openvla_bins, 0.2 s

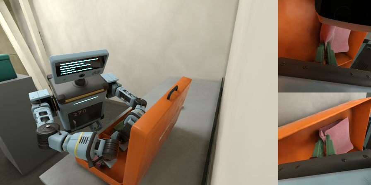R -206 390 762, -38 63 68, -74 -65 19, 8. L -159 353 836, -48 70 52, -73 -65 20, 7. Base. Camera 678, -7 -92 -39

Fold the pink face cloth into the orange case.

128 128 128 128 128 128 53 128 128 128 128 128 128 50 128 128 128
